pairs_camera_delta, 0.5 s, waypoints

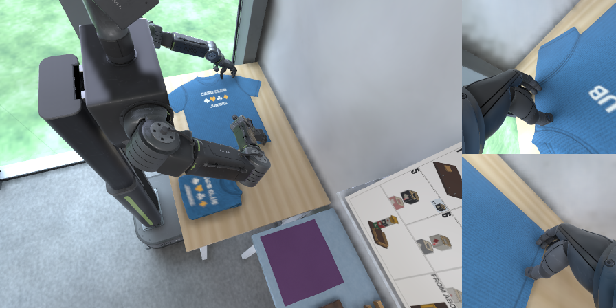R 113 -63 1170, -9 47 88, 95 -24 22, 50, tips 13 8 105, 18 70 105, 4 71 105, -10 71 102, -23 73 92. L -19 -429 1352, -9 47 88, -95 23 -22, 50, tips 13 -8 104, 18 -70 105, 3 -71 106, -10 -71 102, -23 -70 93. Base. Camera 1803, 9 -47 -88

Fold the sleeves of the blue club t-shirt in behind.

R: position x=+0 y=+2 z=+3 rotation rx=+0.0 ry=+0.0 rz=+0.0 grip=+1 thumb thumb_x=+0 thumb_y=+0 thumb_z=+0 index index_x=+0 index_y=+0 index_z=+0 middle middle_x=+0 middle_y=+1 middle_z=+0 ring ring_x=+0 ring_y=+1 ring_z=+0 little little_x=+0 little_y=+0 little_z=+0 | L: position x=+0 y=+2 z=+3 rotation rx=+0.0 ry=+0.0 rz=+0.0 thumb thumb_x=+0 thumb_y=-1 thumb_z=+0 index index_x=+0 index_y=+0 index_z=+0 ring ring_x=+0 ring_y=+0 ring_z=+0 little little_x=-1 little_y=-3 little_z=-1 | base forward=+0 left=+0 turn_left=+0.0
